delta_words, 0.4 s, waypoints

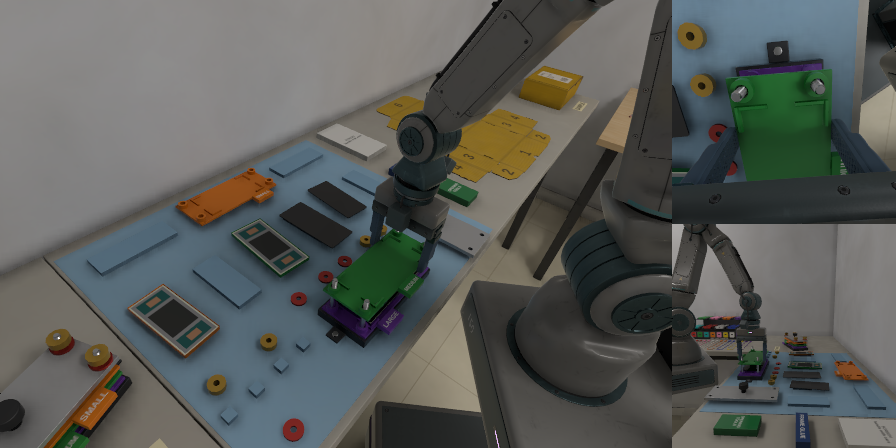R 151 470 510, 0 100 0, 78 0 -63, 87. Base. Camera 543, 5 63 77, 100 -9 0

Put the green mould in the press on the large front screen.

R down 15 tipaway 0 close 11
